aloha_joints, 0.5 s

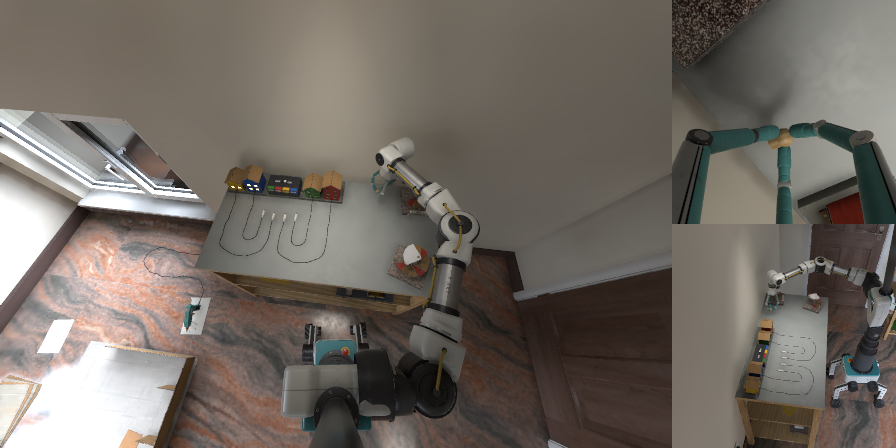R joints 105 27 -106 59 106 -76 -81, 794 -223 64, 9 12 -99, -36 93 8, 14, tips 0 -12 198, 12 6 199, -13 8 199. Torso joints 260. Base. Camera 146 -8 965, 46 0 -89, -2 -100 0
[1.833, 0.470, -1.843, 1.026, 1.848, -1.327, -1.417, 0.08, 0.000, -0.012, 0.198, 0.012, 0.006, 0.199, -0.013, 0.008, 0.199, 0.260, 0.000, 0.000, 0.000]

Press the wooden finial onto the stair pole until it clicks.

[1.860, 0.367, -1.818, 0.827, 1.973, -1.913, -1.935, 0.00, 0.000, 0.006, 0.191, -0.011, -0.008, 0.188, 0.012, -0.008, 0.188, 0.260, 0.000, 0.000, 0.000]
